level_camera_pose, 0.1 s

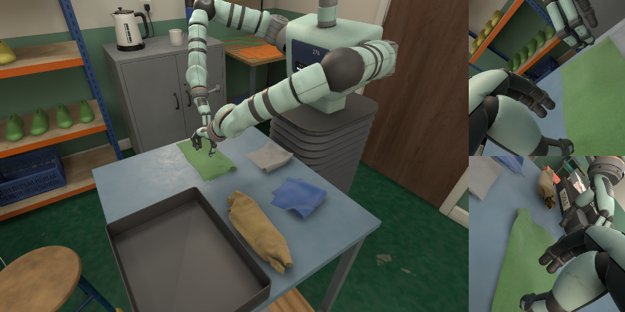R -108 508 841, 2 98 -17, 19 -17 -97, 38, tips 13 15 105, 18 65 105, 4 65 105. L -102 503 698, -14 98 10, 78 17 -61, 38, tips 12 -14 104, 18 -64 105, 3 -64 105. Base. Camera 576, -1 60 80, 100 1 0
R473627460502598483519483403038t500500500i500500500m500500500 L475626425486598510578517439038t500500500i500500500m500500500 B500500500

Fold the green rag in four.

R476630456502599489532489406037m500499500 L471629429491599507570511429037
